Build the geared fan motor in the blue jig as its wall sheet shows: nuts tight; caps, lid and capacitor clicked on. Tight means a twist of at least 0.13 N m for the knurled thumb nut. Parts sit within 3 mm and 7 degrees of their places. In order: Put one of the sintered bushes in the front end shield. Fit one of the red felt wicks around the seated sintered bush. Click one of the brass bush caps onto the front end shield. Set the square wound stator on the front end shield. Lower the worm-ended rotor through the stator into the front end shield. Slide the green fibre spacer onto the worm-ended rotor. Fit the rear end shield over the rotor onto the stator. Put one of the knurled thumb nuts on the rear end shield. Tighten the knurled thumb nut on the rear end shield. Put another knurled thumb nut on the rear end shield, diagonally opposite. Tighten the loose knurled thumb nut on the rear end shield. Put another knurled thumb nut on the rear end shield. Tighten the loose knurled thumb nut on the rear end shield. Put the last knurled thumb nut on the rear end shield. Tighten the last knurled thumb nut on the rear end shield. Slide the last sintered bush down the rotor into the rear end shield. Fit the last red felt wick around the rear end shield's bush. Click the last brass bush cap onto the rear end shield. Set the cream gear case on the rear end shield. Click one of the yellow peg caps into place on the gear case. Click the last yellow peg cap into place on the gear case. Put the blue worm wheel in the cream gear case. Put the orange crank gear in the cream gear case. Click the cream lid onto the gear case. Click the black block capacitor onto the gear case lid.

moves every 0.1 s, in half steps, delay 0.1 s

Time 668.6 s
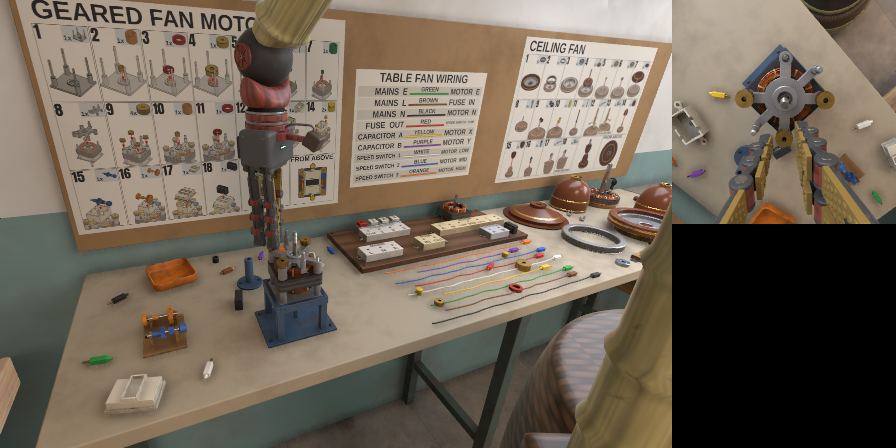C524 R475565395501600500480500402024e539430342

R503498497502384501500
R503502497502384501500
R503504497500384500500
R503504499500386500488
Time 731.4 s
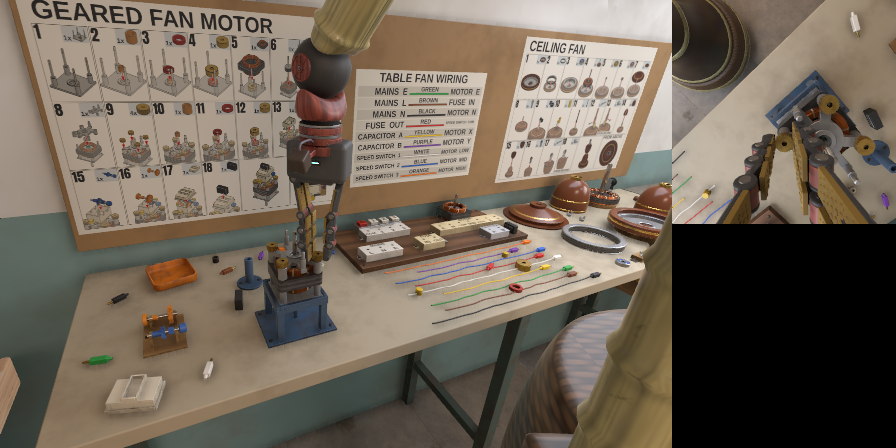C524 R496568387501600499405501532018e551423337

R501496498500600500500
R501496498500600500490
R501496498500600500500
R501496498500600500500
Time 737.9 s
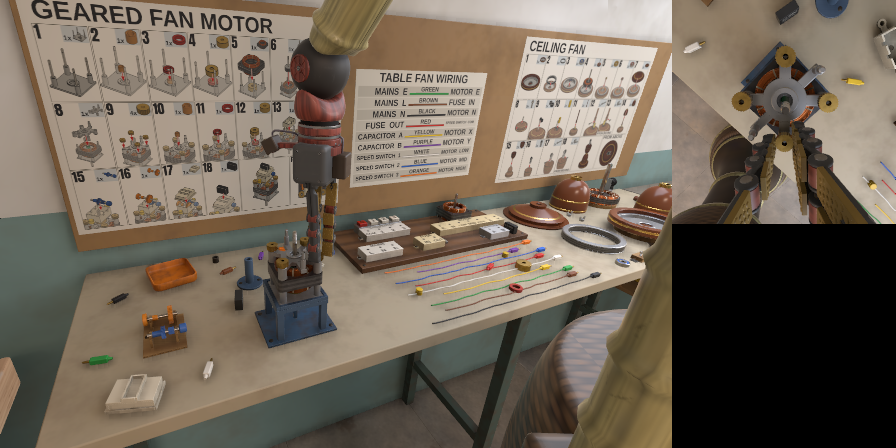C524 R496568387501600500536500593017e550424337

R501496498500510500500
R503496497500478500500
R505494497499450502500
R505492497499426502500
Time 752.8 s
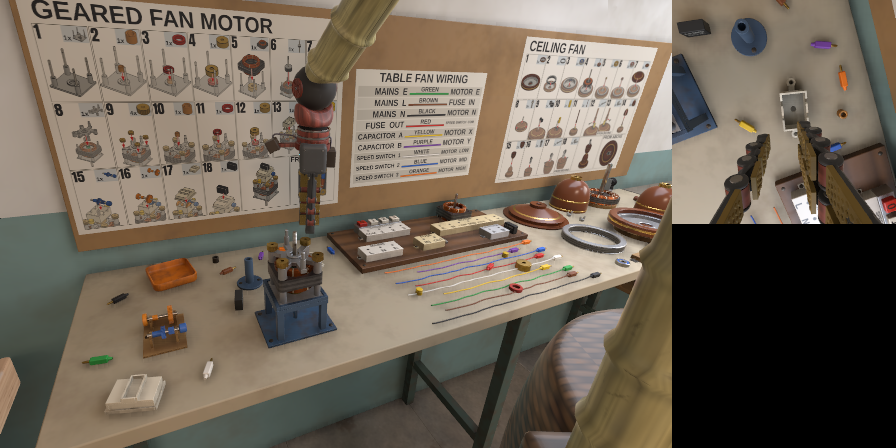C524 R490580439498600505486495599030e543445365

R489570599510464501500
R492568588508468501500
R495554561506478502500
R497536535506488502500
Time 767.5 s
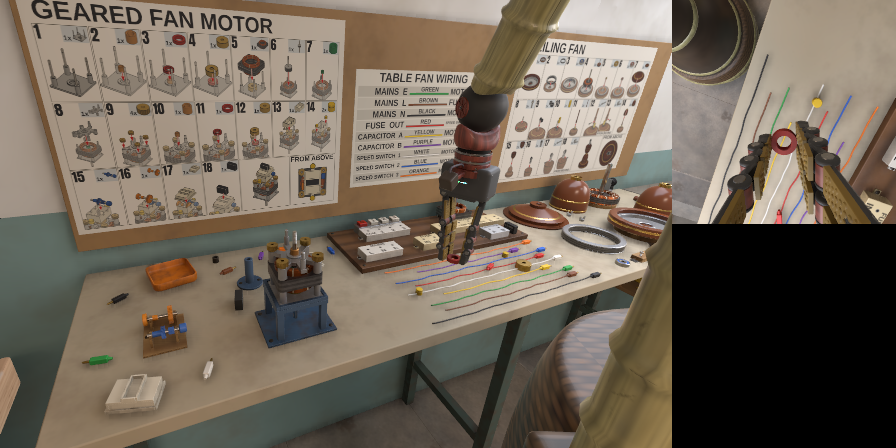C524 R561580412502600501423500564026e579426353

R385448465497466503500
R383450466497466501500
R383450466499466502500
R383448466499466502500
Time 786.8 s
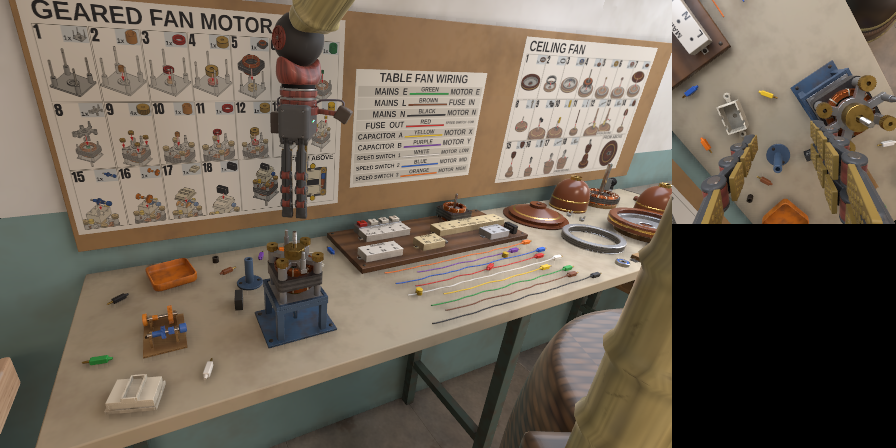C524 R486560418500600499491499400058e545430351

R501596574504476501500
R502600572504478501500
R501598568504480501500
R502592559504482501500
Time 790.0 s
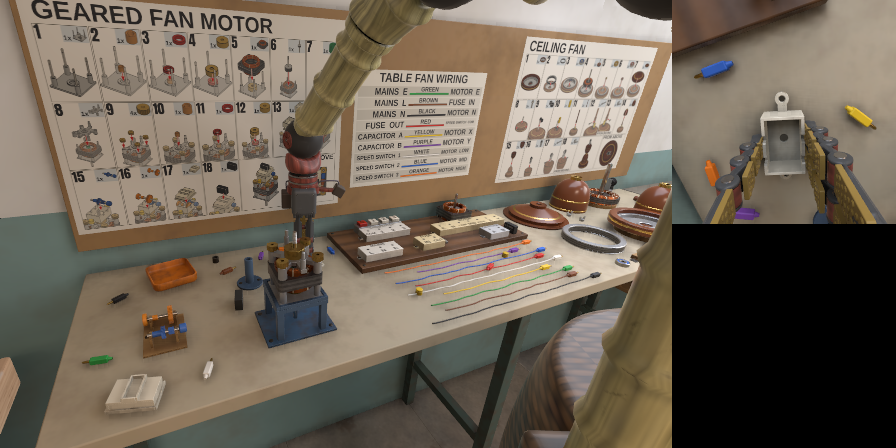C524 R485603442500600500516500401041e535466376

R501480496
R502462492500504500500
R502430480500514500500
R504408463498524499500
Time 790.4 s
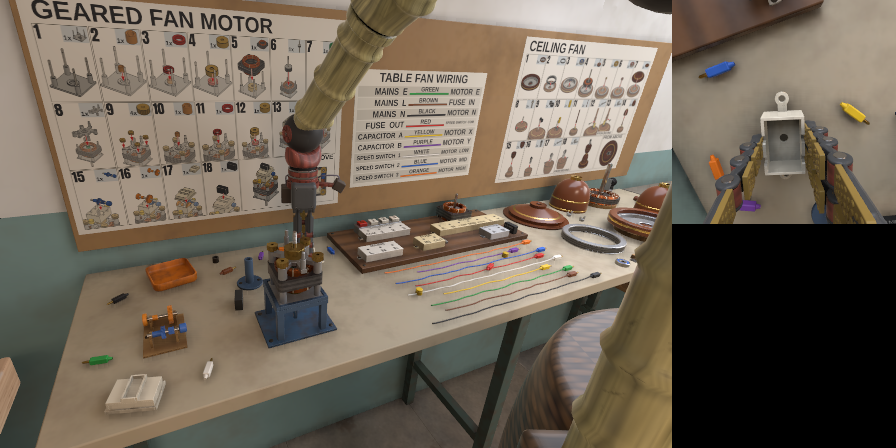C524 R485599441500600500514500401041e536463375

R502388448498536499500
R504382436498544499500
R503378434499548497500
R503380432499550497500
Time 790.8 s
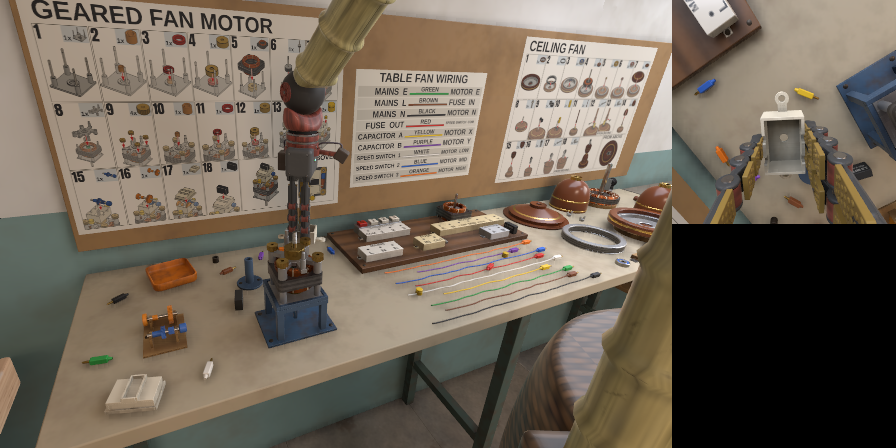C524 R486577430499600501487501401041e540446365

R503388427496554499500
R503398421496558499500
R503422408496566499500
R504448398498574499500
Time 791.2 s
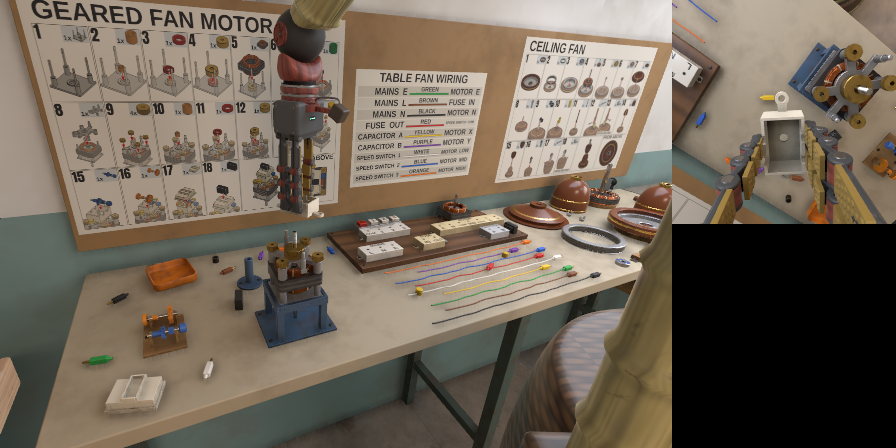C524 R486555415500600501449501414041e546430350

R505476394498576499500
R503492400498572499500
R503506425496554499500
R502508456498532499500
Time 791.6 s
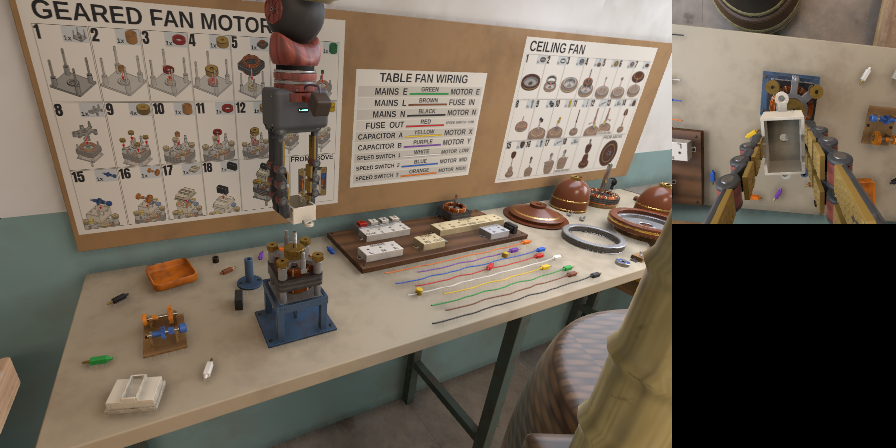C524 R486551394500600501413501450041e551421337

R504504482497514501500
hold
R503496497
hold
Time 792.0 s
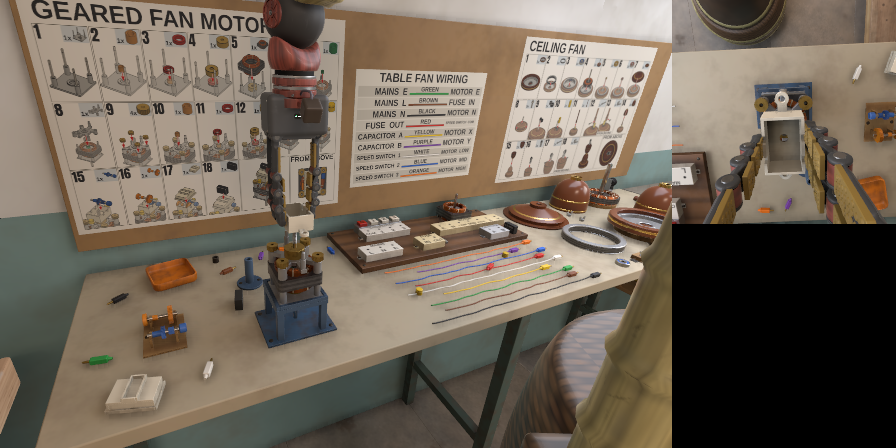C524 R486552391500600500409500459041e551420335

hold
hold
R501504498
R501510498500502500500
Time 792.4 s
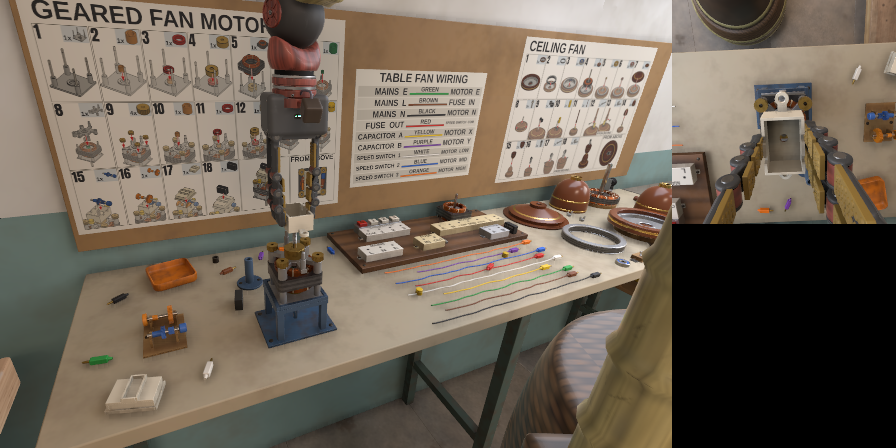C524 R486552391500600500409500459041e551420335

R501514498
R501514498502500501500
R503518497
R503518497
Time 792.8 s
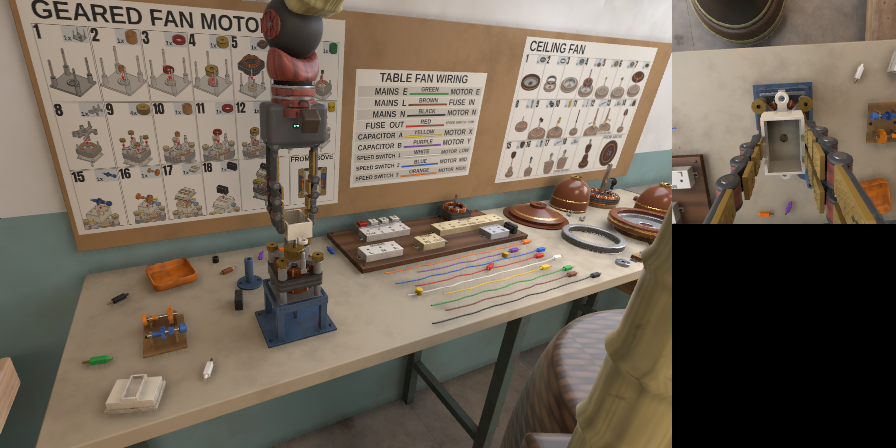C524 R486556391500600500409500459041e549422336

R503516499
R503514499
R503514499
R501514496
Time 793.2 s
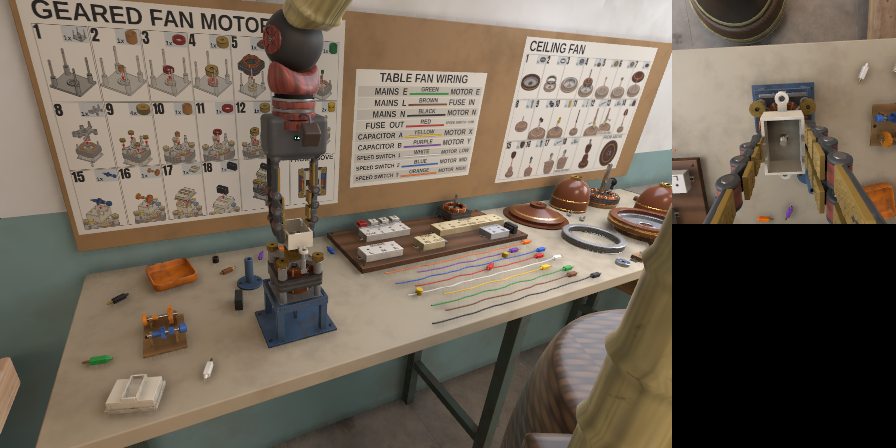C524 R486560391500600500409500459041e548423337

R503510497
R503506497
hold
hold
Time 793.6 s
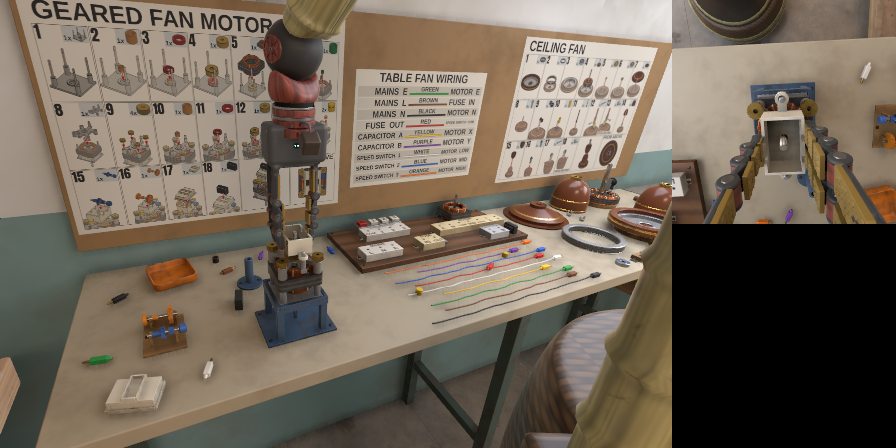C524 R486563391500600500409500459041e547425338

hold
R503496497500500500511
hold
hold
hold
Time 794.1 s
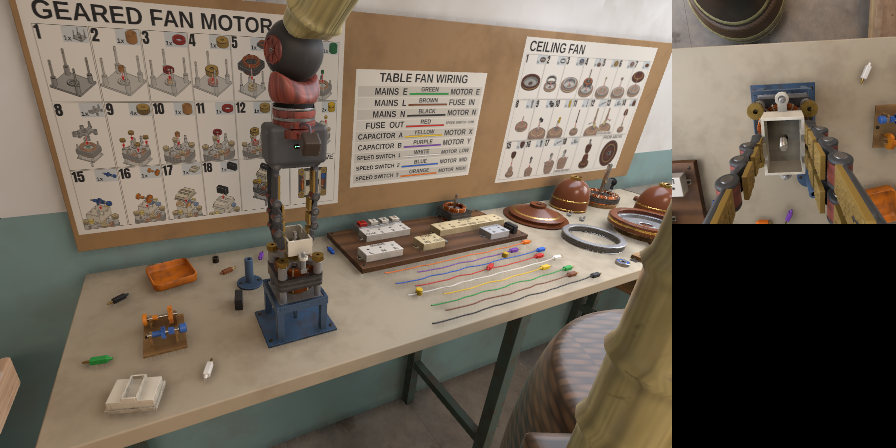C524 R486563391500600500409500459043e547425338

hold
hold
hold
hold
R501484498
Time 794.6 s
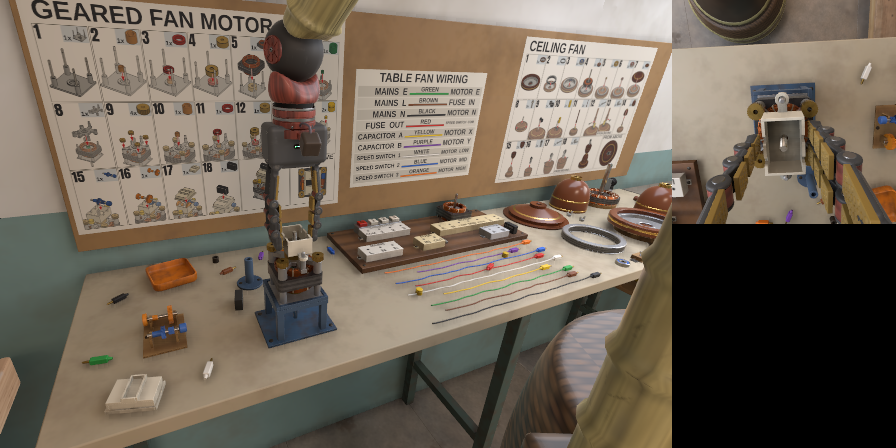C524 R486563391500600500409500459052e547425338

R503468499
R503444499
R506432500500502500478
R523434507500504500500
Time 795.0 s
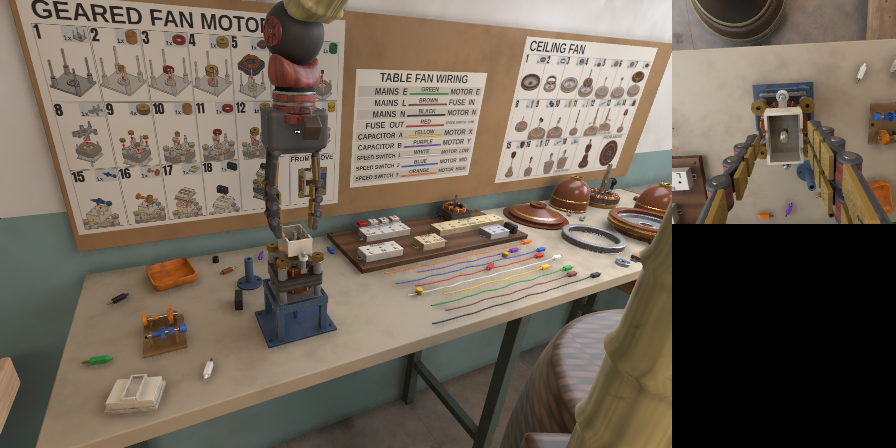C524 R486556391500600501409500459052e549422336

R548454515501506498500
R576488531500512500500
R596520540498516499500
R606548543498516499500
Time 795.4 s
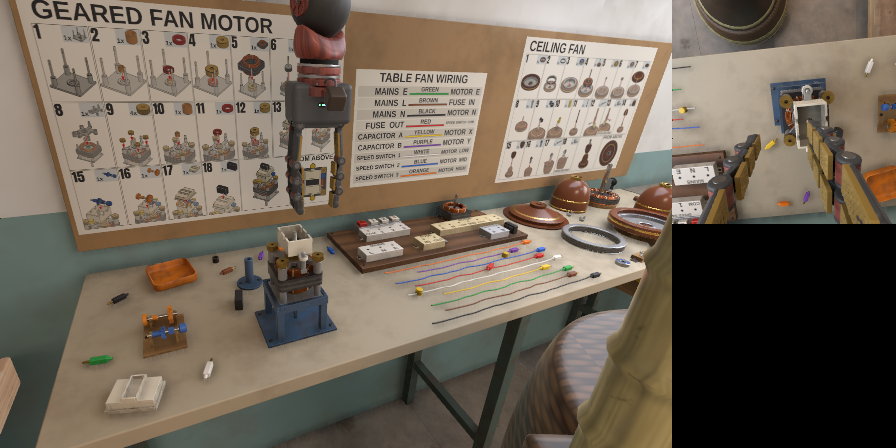C524 R497549396500600500406500466048e557418334

R602562542501514498500
R597574538503514499500
R592582534503514499500
R592584534503514499500
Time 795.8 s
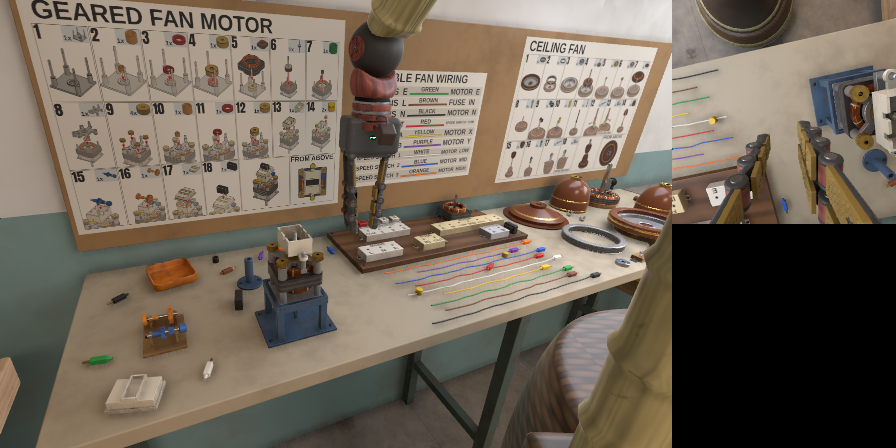C524 R518564405500600499403499476030e562420341

R591584536503514499500
R591584536503514499500
R589586537503512499500
R584584534503512499500
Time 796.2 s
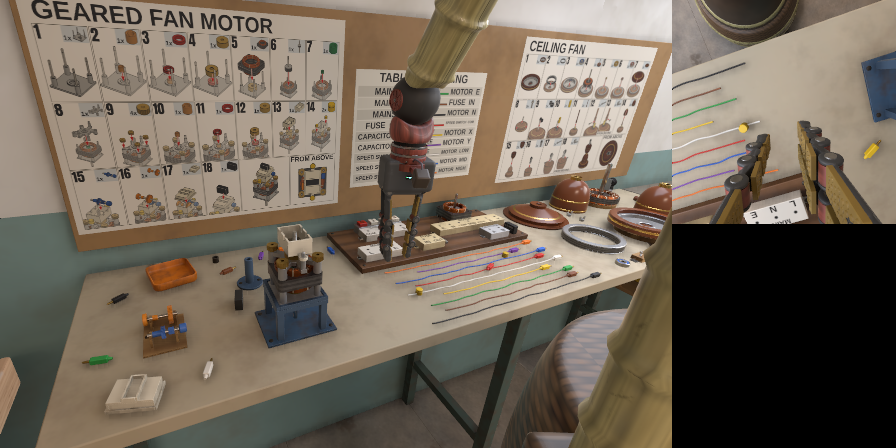C524 R537582412500600499401500486030e565428353

R574578530503512499500
R555560520
R532538512503504499500
R514518502
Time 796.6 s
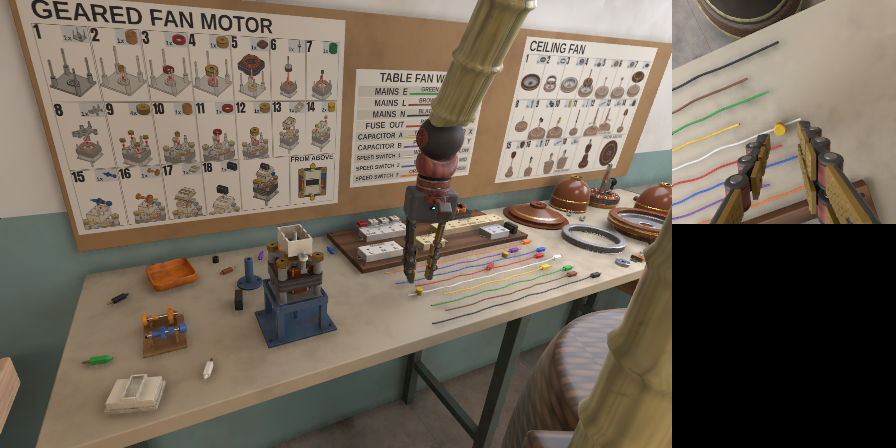C524 R550597418500600499400500492030e569438365

hold
hold
hold
R500510500
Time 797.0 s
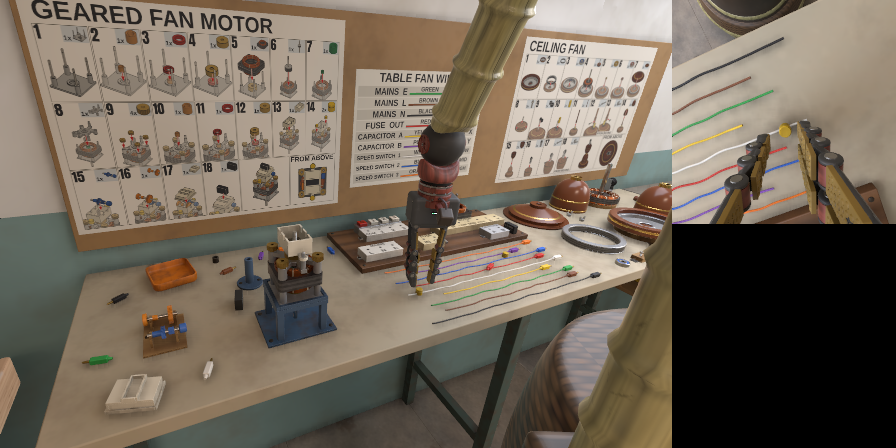C524 R551599418500600500400500493030e569439366

R497522501
R498528499
R499522502
R503512499
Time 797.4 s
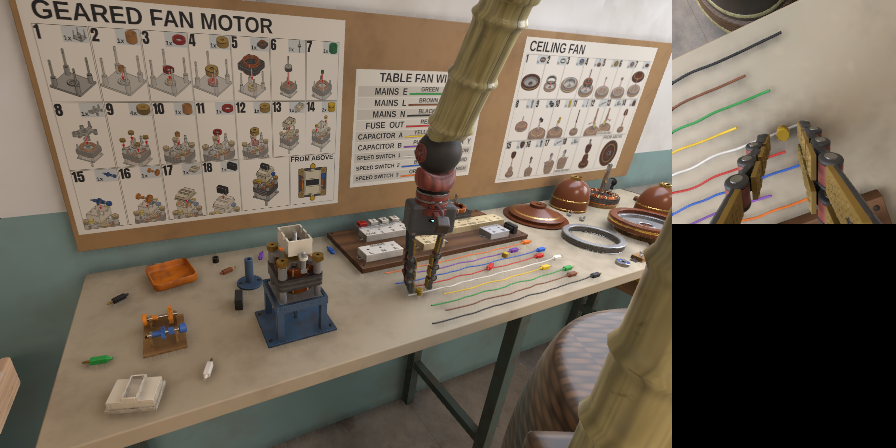C524 R550604419500600500400500493030e568442369

hold
R501496496
R501496496499500502470
hold
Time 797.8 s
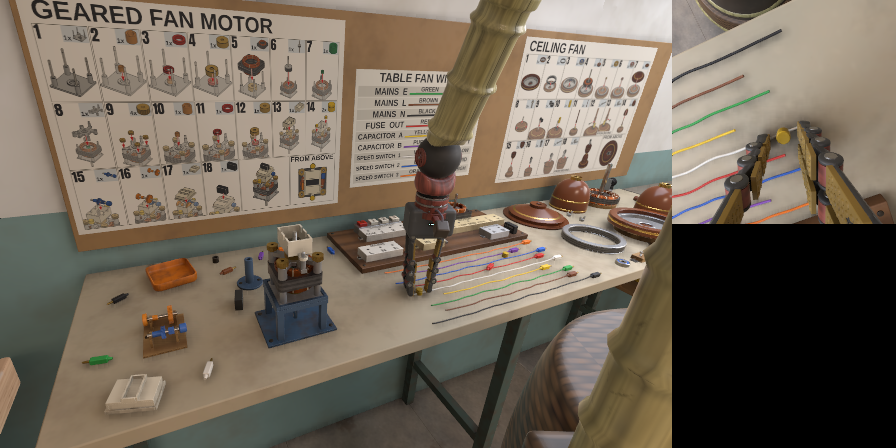C524 R550605419500600500400500493030e568444370

hold
hold
hold
hold
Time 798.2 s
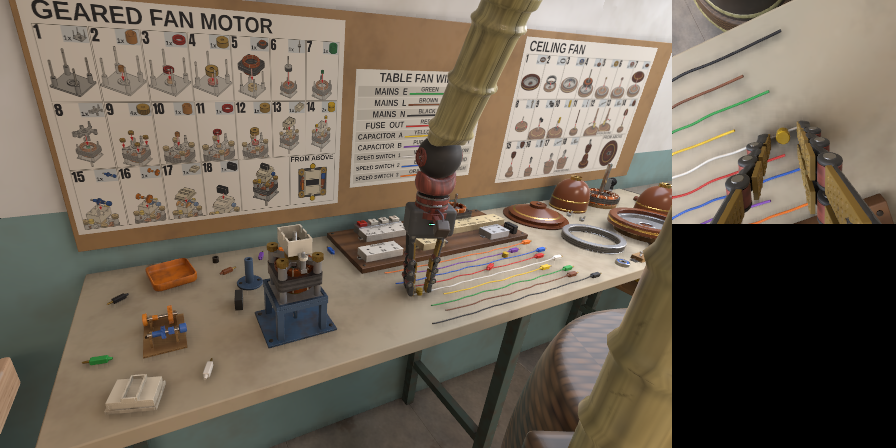C524 R550605419500600500400500493026e568444370

hold
hold
hold
hold
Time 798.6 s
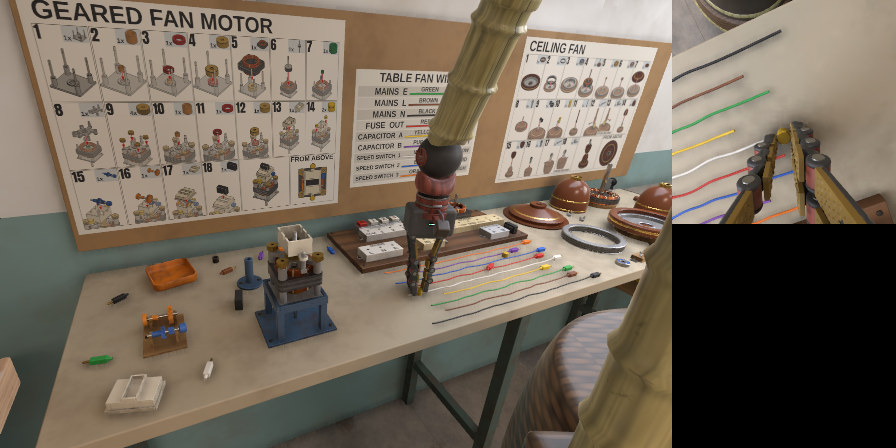C524 R550605419500600500400500493014e568444370

hold
hold
R501484498
R495468496
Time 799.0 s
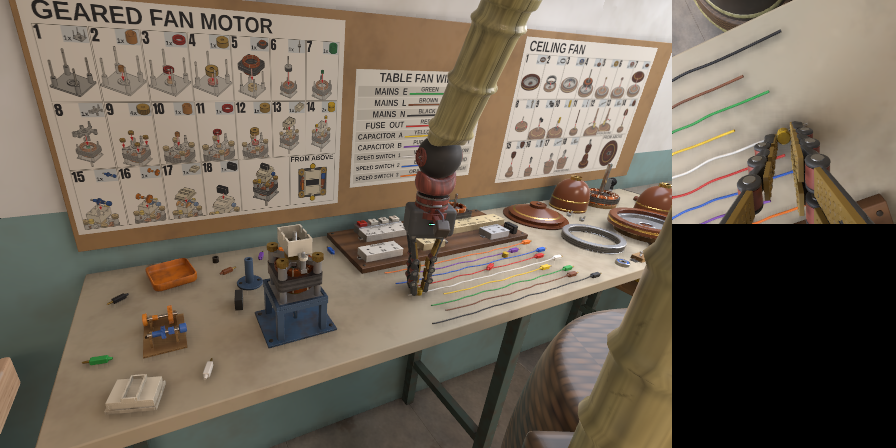C524 R550605419500600500400500493014e568444370

R475444492
R454428485
R430416483500502500500
R416414479
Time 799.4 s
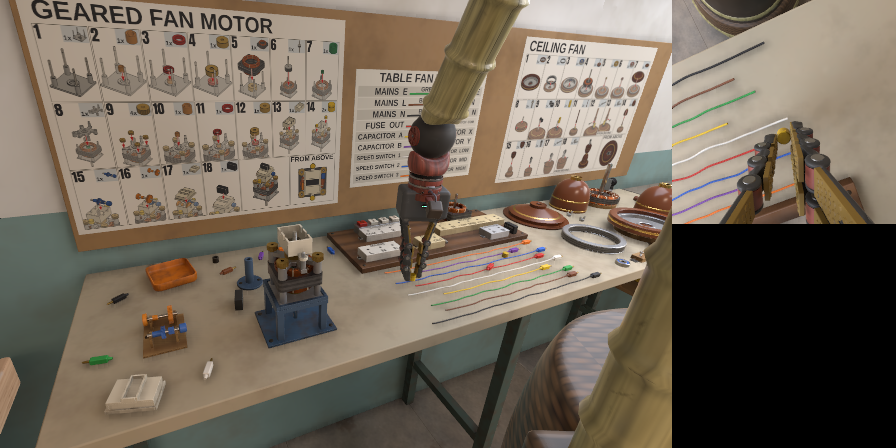C524 R543593417500600500400500493014e567437364

R409414477
R409414477
R409414477497502501500
R409412477
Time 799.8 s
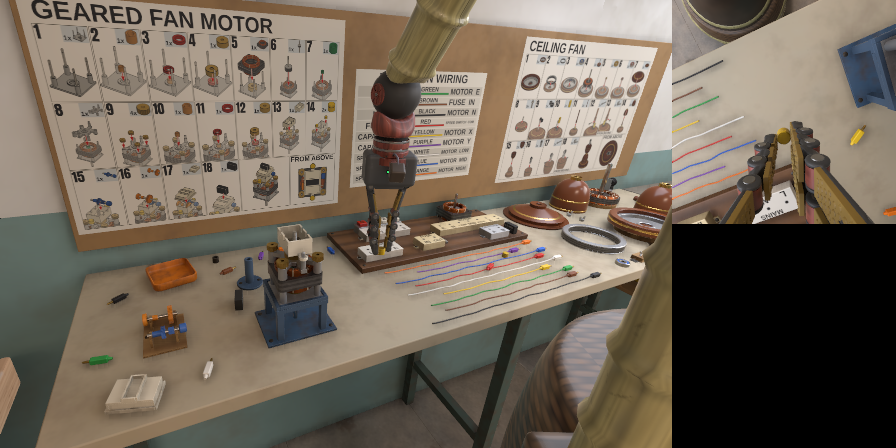C524 R524575413500600501400500494014e562428353

R407414476
R404416477500502500500
R401426474
R397440473
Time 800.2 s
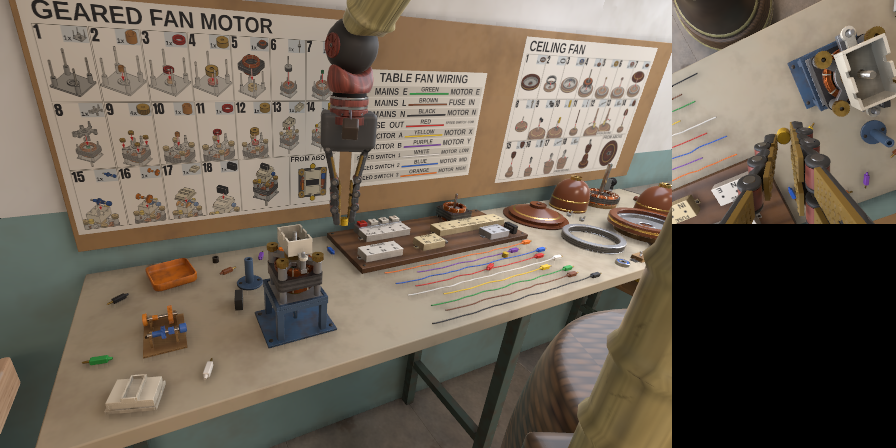C524 R505558408501600501400501495014e557423345

R399470474
R407496476499502502500
R434512483
R465512491
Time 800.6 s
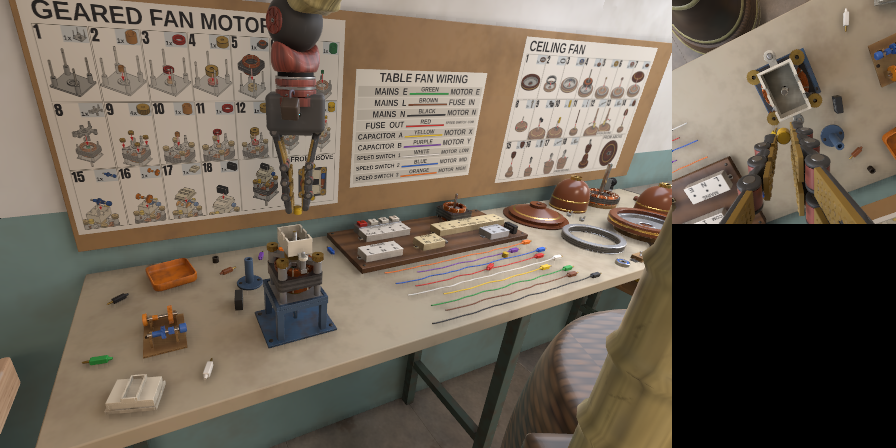C524 R484554403501600500400502496014e548424342

R491508495
R501500496499500502500
hold
hold
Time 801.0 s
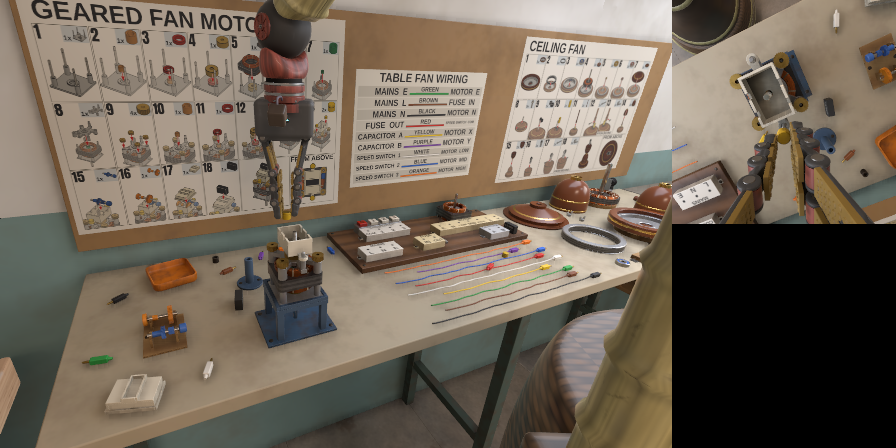C524 R481556403501600500400501496014e545426343

hold
hold
R503504499
R503514499
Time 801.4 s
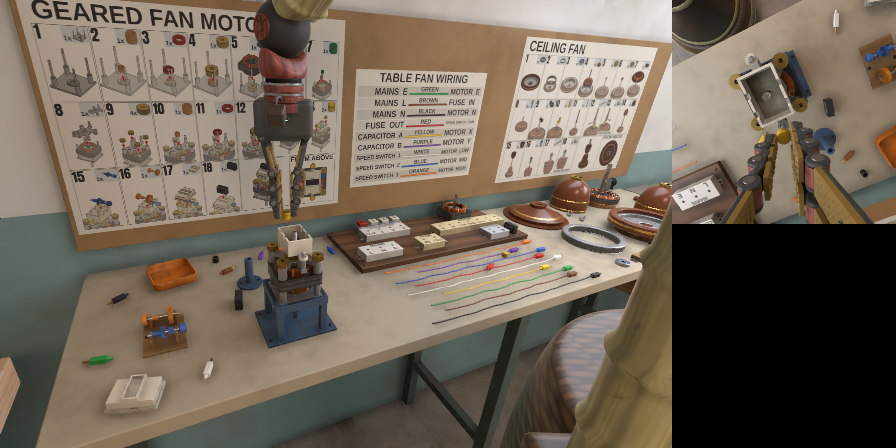C524 R481556403501600500400501496014e545426343

R503522499
R501524498
R501520496
R503514497
